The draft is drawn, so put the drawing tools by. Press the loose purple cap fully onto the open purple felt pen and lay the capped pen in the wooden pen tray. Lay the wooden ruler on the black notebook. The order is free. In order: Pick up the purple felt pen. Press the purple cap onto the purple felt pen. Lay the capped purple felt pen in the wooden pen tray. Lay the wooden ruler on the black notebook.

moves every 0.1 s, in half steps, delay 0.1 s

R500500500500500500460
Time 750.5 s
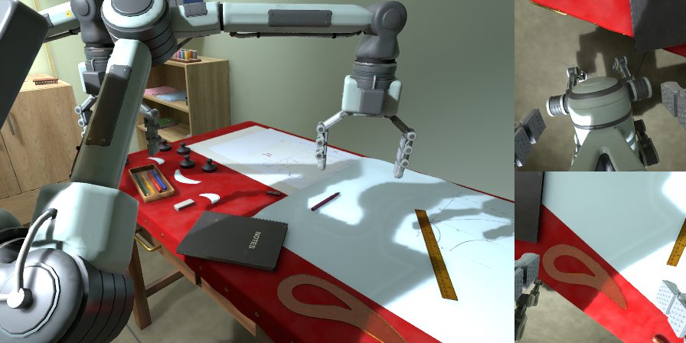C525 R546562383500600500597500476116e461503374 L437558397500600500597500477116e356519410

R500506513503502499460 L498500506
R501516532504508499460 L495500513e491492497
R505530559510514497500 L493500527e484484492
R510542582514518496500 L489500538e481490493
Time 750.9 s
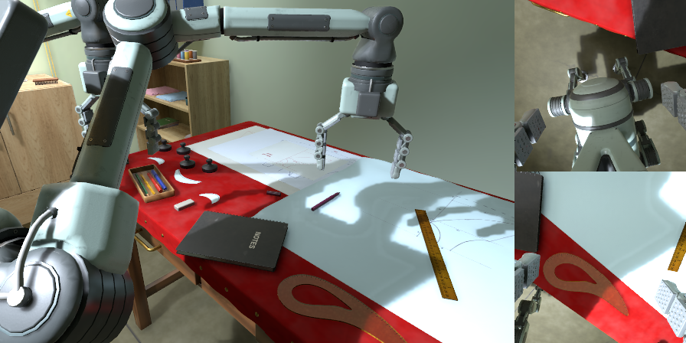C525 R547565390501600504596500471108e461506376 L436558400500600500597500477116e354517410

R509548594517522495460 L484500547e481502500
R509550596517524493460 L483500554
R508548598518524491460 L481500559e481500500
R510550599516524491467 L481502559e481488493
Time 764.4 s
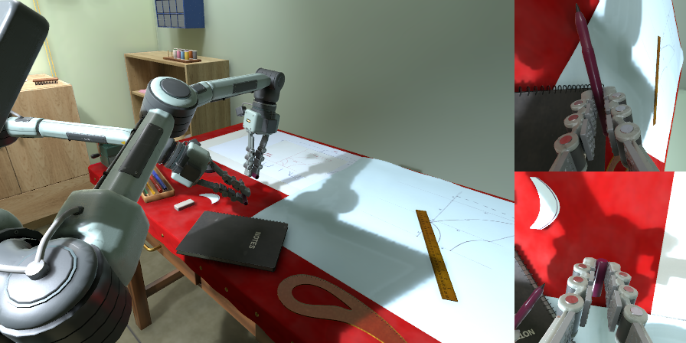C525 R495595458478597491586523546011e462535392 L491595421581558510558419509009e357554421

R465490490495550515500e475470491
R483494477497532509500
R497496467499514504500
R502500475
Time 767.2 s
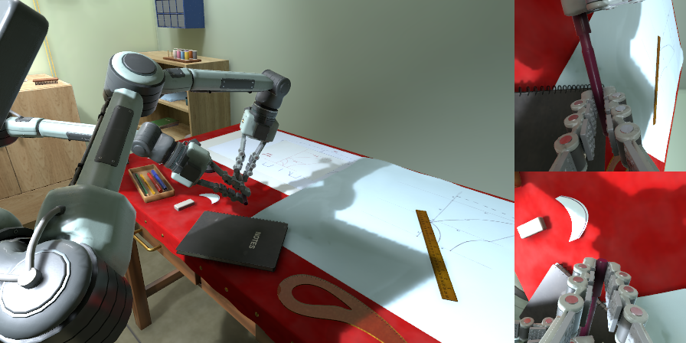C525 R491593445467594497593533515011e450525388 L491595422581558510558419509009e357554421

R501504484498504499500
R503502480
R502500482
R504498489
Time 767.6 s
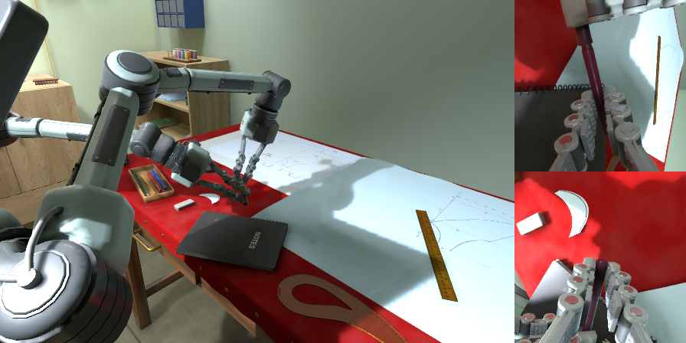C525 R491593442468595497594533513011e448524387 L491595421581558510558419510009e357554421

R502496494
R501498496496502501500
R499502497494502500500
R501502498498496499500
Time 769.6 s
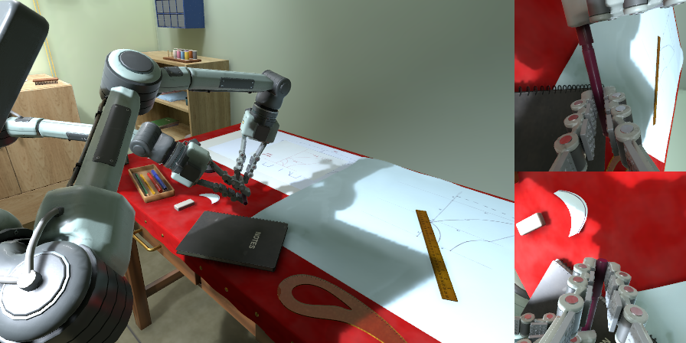C525 R491593444468595496594532513011e450525388 L491594421581558510558419510009e357554421

R499500502501500503500 L500500500
R502500488
R503500480
R502500482
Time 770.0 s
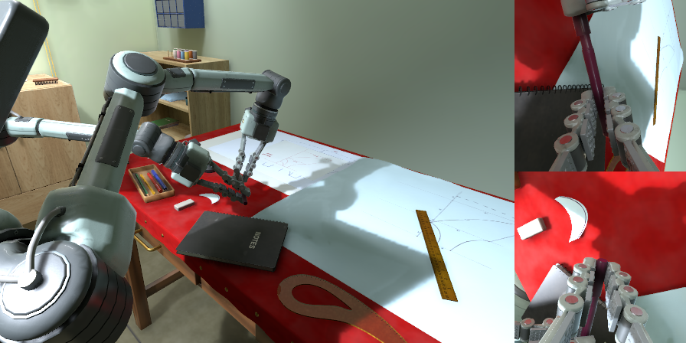C525 R491593444467594497593533513011e450524387 L491595421581558510558419510009e357554421

R502500488
R503500492
R502500494
hold
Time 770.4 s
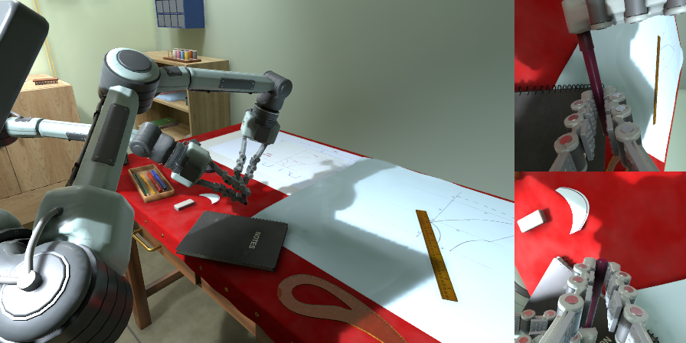C525 R491593441467594497593533513011e449524387 L491595421581558510558419509009e357554421

hold
R501500504502506501500
R503498510503512499500
R504498508504512499500
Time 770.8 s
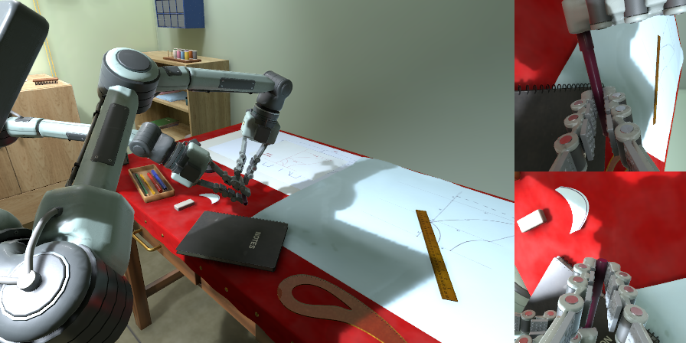C525 R491593442467594498594533511011e448524387 L491595422581558510558419509009e357554421

R502498505504508499500
R499500504500498500500
R494502504496486499500
hold
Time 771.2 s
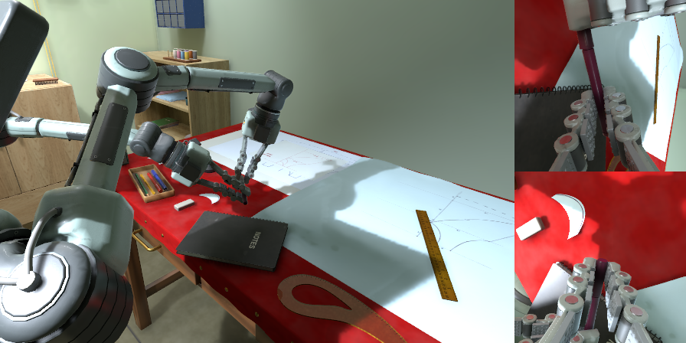C525 R491593443467594499594533510011e449524387 L491594422581558510557419509009e357554421

hold
R501500498499498502500
R500500500
R500502500500500500500
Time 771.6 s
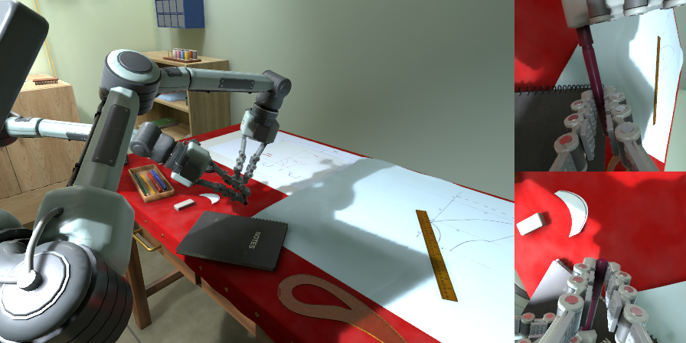C525 R491593443467594496593533514011e450525388 L491594422581558510558419510009e357554421

hold
hold
R498500512
R495500521
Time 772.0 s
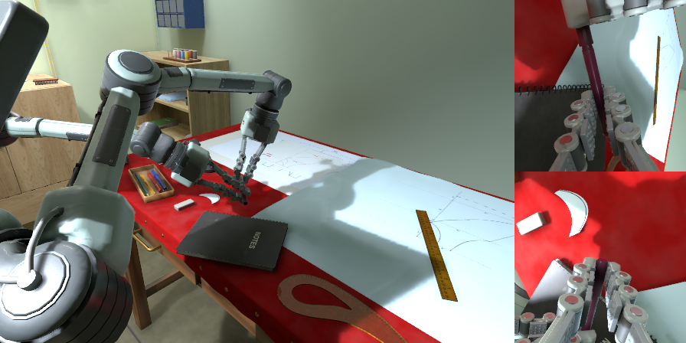C525 R491593443467594497594533513011e450525388 L491595421581558510558419510009e357554421

R497500516
R499500504
R502498488
R503500480
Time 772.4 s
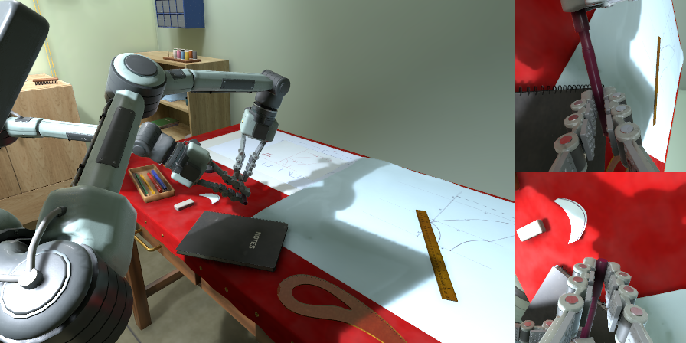C525 R491593445467594496594533513011e450525388 L491595421581558510558419510009e357554421

R502500482
R502500488
R503500492
R502500494
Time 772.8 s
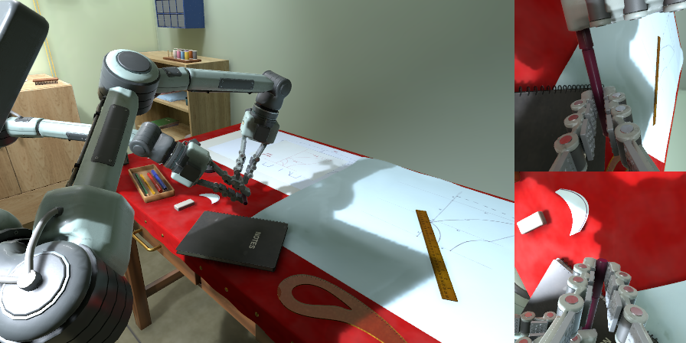C525 R491593442467594497594533513011e448524387 L491595422581558510557419510009e357554421

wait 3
R500498500
hold
R500500500
R498504499
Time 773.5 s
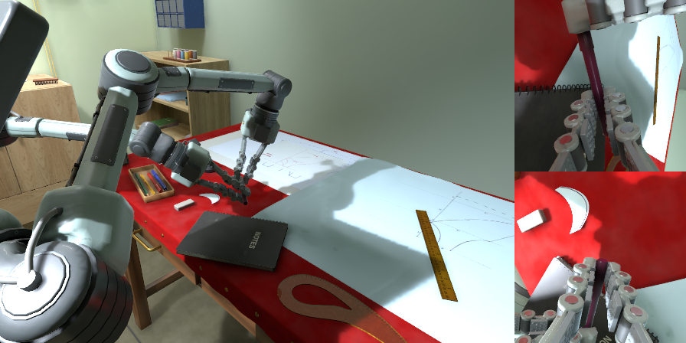C525 R491593442467594497594533513011e448524387 L491594421581558510558419509009e357554421

R501504498498494499500
R501500498498492499500
R501498498504500501500
R501498498508506501500
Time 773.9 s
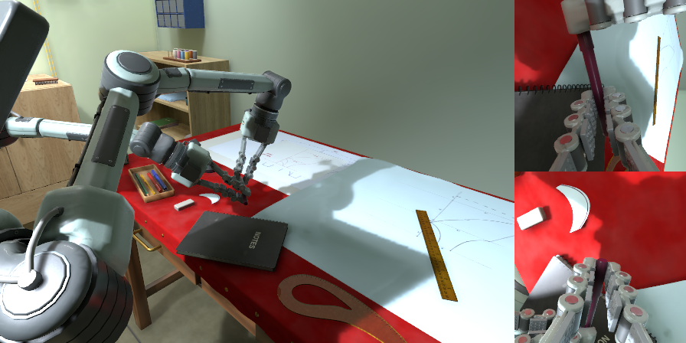C525 R491593442467594497593533515011e448524387 L491595421581558510558419510009e357554421

R500500500500508500500
R501502503488506498500
R501504504486502497500
R500504506490500499500
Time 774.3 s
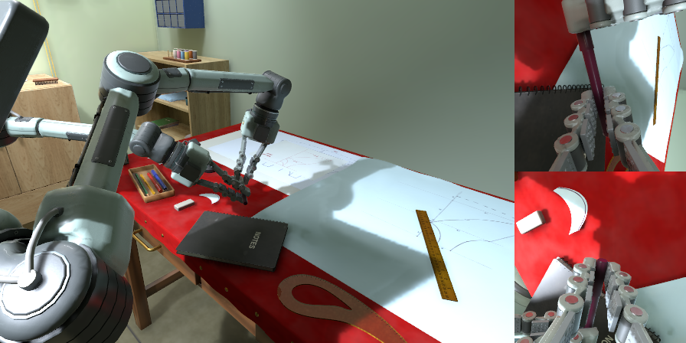C525 R491594442468595493594532510011e449526388 L491595422581558510558419510009e357554421

R500504506492502499500
R500504506494502498500
R499498504504498499500
R499494502516496501500
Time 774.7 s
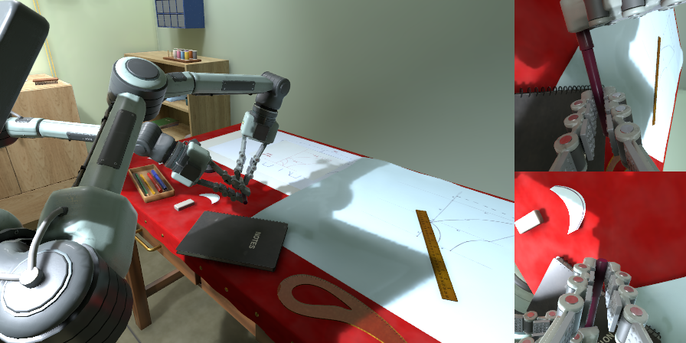C525 R491594443468594491594532510011e450527389 L491595422581558510557419510009e357554421

R498494499514496503500
hold
hold
hold
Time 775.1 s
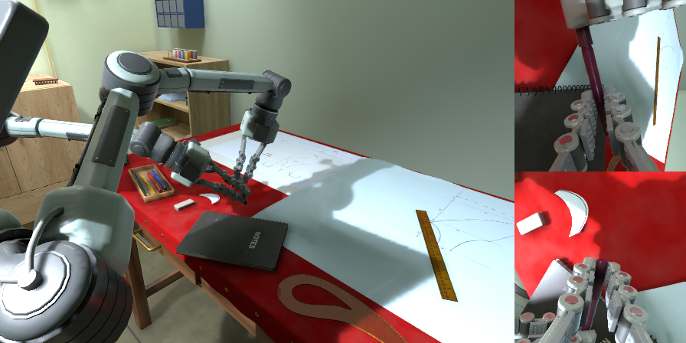C525 R491593443468595496594533513011e449525388 L491594422581558510558419509009e357554421

R498500512
R497500522
R497500516
R499498504e503494497
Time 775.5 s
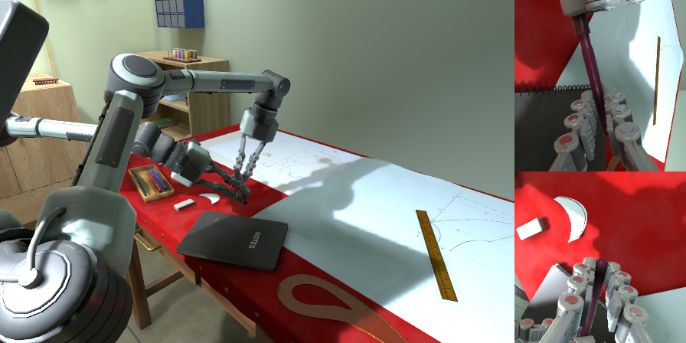C525 R491593446468595496594533513011e450526388 L491595422581558510558419510009e357554421

R501498490
R503500480
R503500478
R504500482
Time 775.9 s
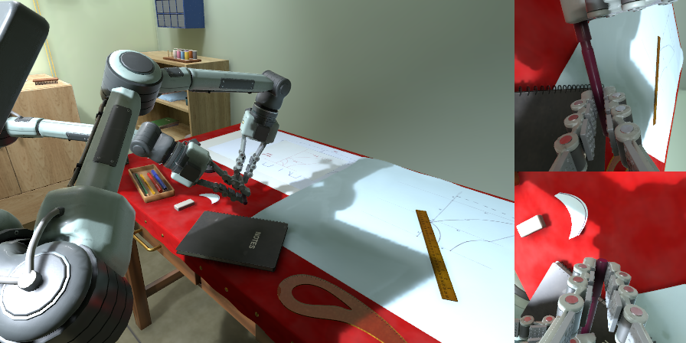C525 R491593443468595497594533513011e449524387 L491594421581558510558419510009e357554421

R503500486
R501500490
R502498488498504499500
R502500488 L500500506502498501500
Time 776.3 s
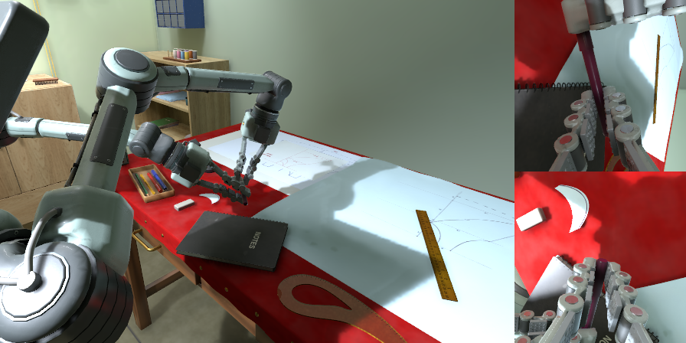C525 R492593441468595497594532512011e448524387 L491594420581558510557419509009e357554421

R501500490496500501500
R501500492492496499500
R500502494496494501500
R500500494504496501500
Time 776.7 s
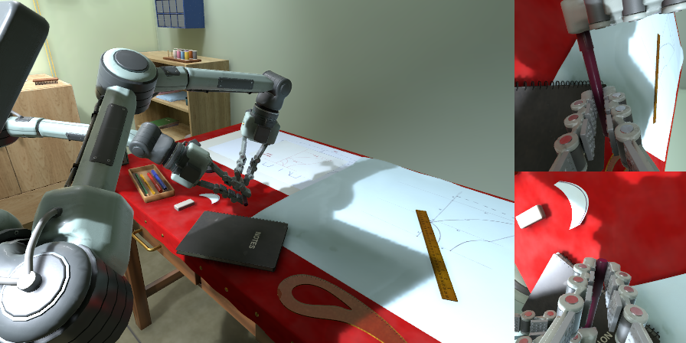C525 R492593440468595495594532513011e448524387 L491594420581558510558419509009e357554420

hold
R500500494497500501500
R502502494496502501500
hold
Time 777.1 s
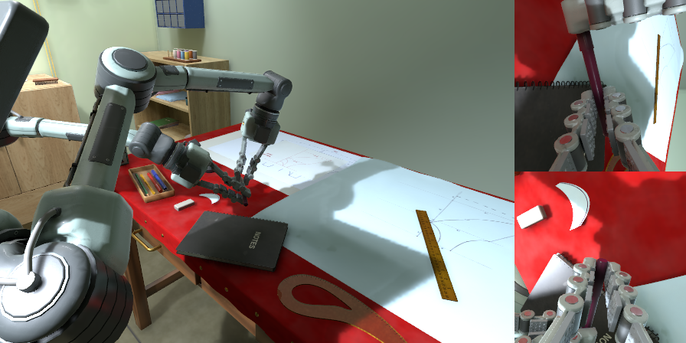C525 R492593440468595497594532513011e448524387 L491594420581558510558419509009e357554420

hold
hold
R501502498 L497500514500498500500
R501502503
R502502505 L498500512500500500500
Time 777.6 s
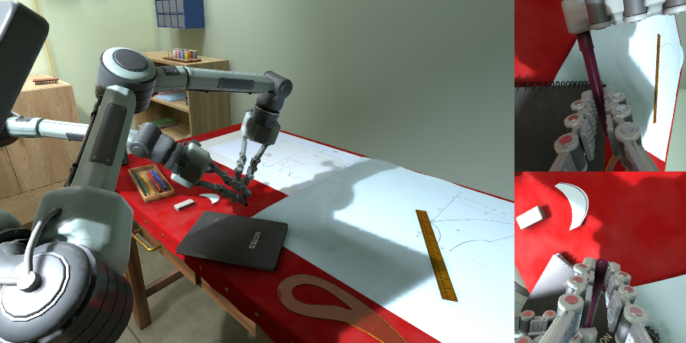C525 R492593441468595497594532513011e448524387 L491594420581558510558419509009e357554421

R501502504
R499500502
R499500502502500501500
R501500504502506501500
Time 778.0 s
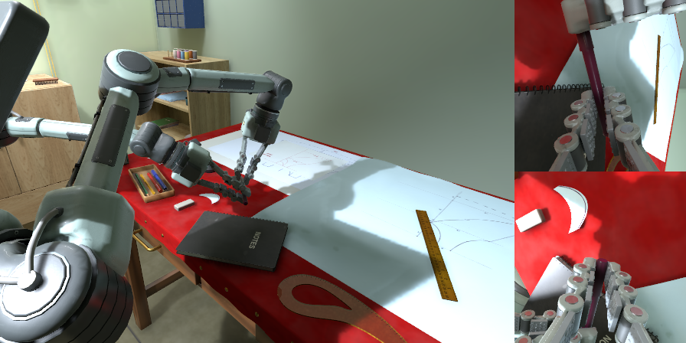C525 R492593442468595496594533513011e449524387 L491595421581558510558419509009e357554421

R504498508504512501500
R504498508504512501500
R503498503504510499500
R499500504501498498500 L499500497498498499500
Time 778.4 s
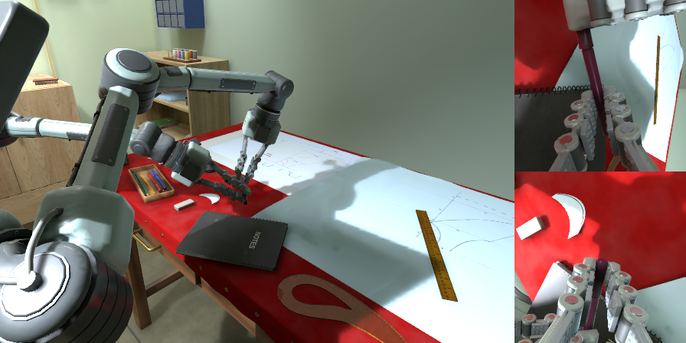C525 R492593443467594500594533507011e448524387 L491594422581558510558419508009e357554421

R494502504496486499500
R495502502496488499500
R498502499
hold
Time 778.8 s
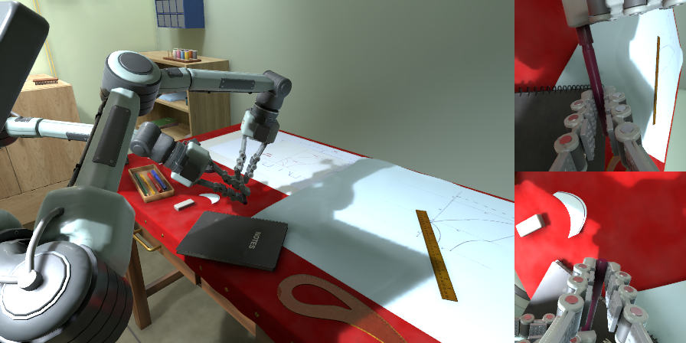C525 R491593443468595496594532512011e449525388 L491594422581558510557419509009e357554421

hold
R499500510
R496500518
R497500516
